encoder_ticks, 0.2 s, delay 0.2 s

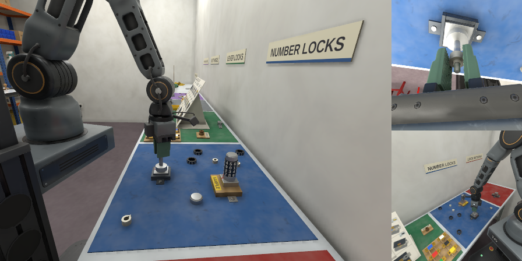R joints 78 21 136 0 23 -28, 123 -305 85, 0 1 -100, -77 -64 0, 19. Torso joints 529. Base. Camera -374 -503 338, 93 18 -32, 20 -98 5
2938,2292,3591,2047,2313,1728,19,529,0,0,2048

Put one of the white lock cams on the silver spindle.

2939,2356,3585,2047,2254,1728,0,529,0,0,2048
